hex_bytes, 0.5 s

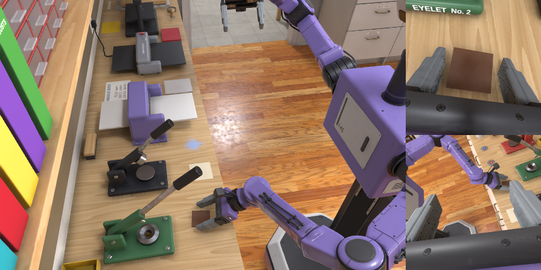R 115 432 895, 3 49 -87, -100 8 0, 94. L -13 912 549, -79 61 -1, -1 0 100, 73. Camera 933, -1 70 71, 100 1 0

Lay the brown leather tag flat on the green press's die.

8008008008008008000008018037FD8008008007B1
